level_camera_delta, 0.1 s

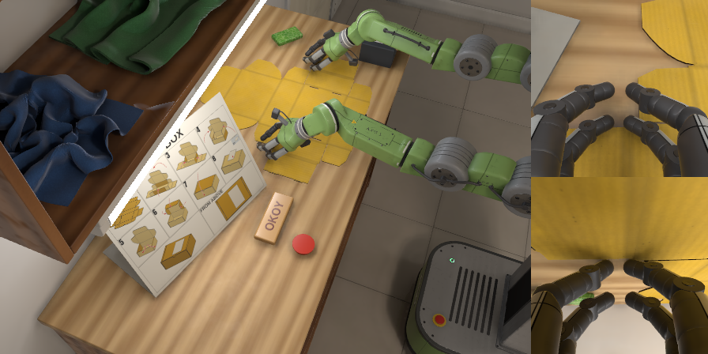R 154 1113 1293, -63 73 25, -37 0 -93, 8, tips 18 -13 147, 18 12 146, -18 13 146, -18 -13 147. L 8 1113 928, -62 74 26, 38 0 93, 10, tips 19 13 146, 18 -13 146, -18 -13 146, -18 12 146. Base. Camera 1999, 0 81 59, 100 0 0

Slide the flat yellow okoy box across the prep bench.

R522507479499500499502t500499499i500502501m500500500r500500499 L520506479500500499501t500500500i500499500m500500500r500501501 B500500500
